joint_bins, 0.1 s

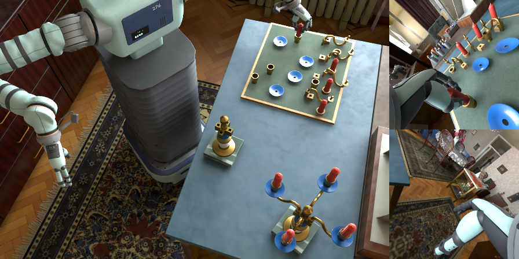R joints -37 86 44 128 85 -81 80, 358 -471 241, 1 0 -100, 90 -43 1, 81, tips 12 -8 104, 17 86 105, 4 87 105. L joints -35 49 35 114 67 -66 41, 263 582 85, 2 -1 -100, -87 -50 -1, 12, tips 12 -25 104, 20 -49 106, 4 -51 105. Torso joints 257. Base. Camera 986 -366 1258, -44 24 -87, 57 82 -6

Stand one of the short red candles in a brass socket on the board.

128 129 128 128 128 128 129 255 128 128 128 128 128 128 128 128 128 129 127 127 126 127 129 127 0 128 128 128 128 128 128 128 128 128 128 128 128 128
